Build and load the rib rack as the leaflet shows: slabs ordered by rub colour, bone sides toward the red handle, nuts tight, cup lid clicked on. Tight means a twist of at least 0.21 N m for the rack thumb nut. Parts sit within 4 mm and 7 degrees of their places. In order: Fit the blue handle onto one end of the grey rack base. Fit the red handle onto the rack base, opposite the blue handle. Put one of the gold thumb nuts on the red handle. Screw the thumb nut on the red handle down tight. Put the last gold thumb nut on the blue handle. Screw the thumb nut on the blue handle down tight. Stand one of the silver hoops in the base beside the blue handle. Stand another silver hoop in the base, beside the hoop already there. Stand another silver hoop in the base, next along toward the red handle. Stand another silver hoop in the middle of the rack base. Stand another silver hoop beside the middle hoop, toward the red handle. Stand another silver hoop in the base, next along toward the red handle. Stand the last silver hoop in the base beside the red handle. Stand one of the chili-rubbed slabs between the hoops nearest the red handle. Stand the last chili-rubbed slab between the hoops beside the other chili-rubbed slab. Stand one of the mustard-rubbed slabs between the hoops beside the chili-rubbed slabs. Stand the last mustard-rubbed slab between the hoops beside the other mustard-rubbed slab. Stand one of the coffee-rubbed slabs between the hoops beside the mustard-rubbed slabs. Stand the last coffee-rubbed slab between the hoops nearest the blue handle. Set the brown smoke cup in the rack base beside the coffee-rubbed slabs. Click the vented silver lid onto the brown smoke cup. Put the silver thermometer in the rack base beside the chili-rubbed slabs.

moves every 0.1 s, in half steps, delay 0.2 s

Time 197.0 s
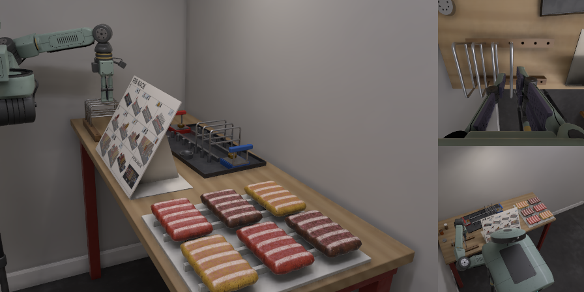C519 R391590644500600500547500412020e305549623

R500500500
R500504500
R500516500
R500530500
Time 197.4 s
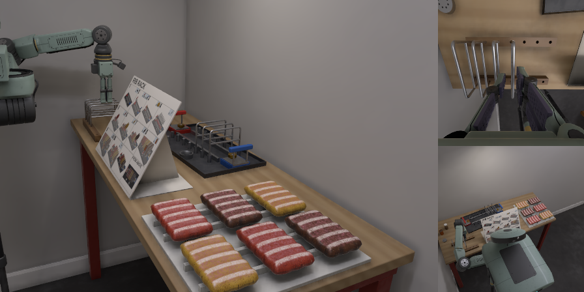C519 R390591644500600500547501412020e305549623

R500536500
R500534500
R500520500
hold
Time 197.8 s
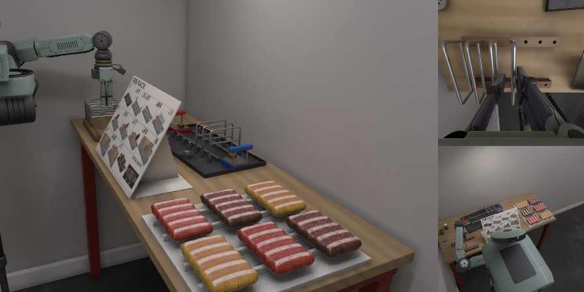C519 R390597644500600500547500412020e304552624

hold
R500500500500500500480
hold
hold
hold
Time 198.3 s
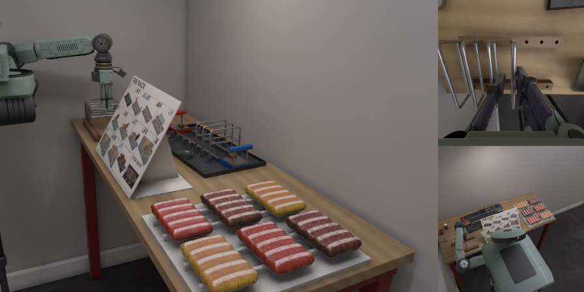C519 R390598644500600500547501412013e304553624

hold
hold
hold
hold
